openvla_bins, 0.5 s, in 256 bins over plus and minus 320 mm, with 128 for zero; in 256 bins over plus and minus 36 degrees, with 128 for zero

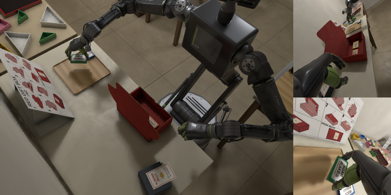R -381 -226 1383, -5 51 86, -100 -1 -5, 86, tips 15 -4 125, 24 97 126, 7 97 126, -10 41 57, -22 41 52. L 184 164 1105, -22 47 86, 93 36 4, 30, tips 15 -24 124, 23 -69 126, 6 -69 125, -10 -40 66, -22 -39 59. Base. Camera 1171, 5 -52 -85

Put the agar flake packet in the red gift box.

135 128 121 128 126 124 188 128 128 128 128 128 128 128 127 128 128 129 127 128 128 128 128 128 128 128 128 128 80 128 128 128 128 128 128 128 128 128 128 128 128 128 128 128 128 128 128
